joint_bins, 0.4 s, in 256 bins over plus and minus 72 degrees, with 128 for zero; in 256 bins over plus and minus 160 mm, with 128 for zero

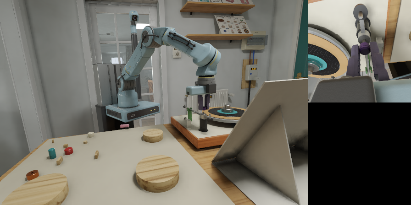R joints 4 49 4 72 -22 69 9, 688 -21 151, 0 0 -100, -46 -89 0, 17. Torso joints 592. Base. Camera 968 -548 287, -73 65 -19, 67 74 -5

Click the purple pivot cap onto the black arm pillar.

128 129 128 129 129 126 129 0 128 128 128 128
